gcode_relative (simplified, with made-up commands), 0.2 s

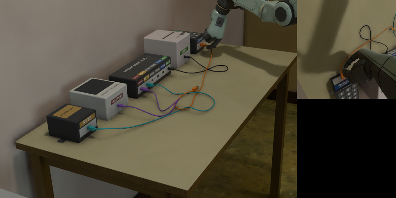R 634 -470 69, 55 -55 -63, -2 74 -67, 0, tips 27 63 142, 28 93 150, 7 49 77, -13 45 71. Base. Camera 340 1756 805, 24 -88 -42, -97 -24 -5

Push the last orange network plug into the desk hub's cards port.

G91 G1 X-1.5 Y22.0 Z15.2 A0.1 B-1.4 C-4.4 S0.0
